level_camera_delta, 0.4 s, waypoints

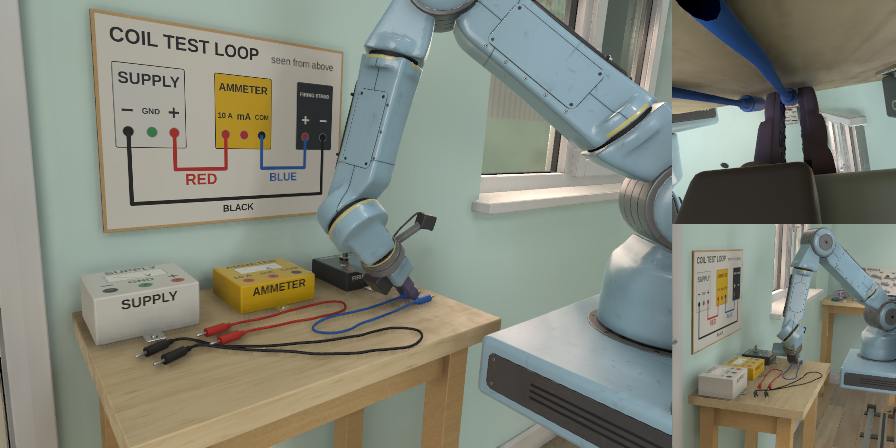R 131 250 721, 54 71 46, -64 0 77, 11. Camera 264, 1 19 98, 100 -4 0

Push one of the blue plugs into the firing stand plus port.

R494469502495508506489
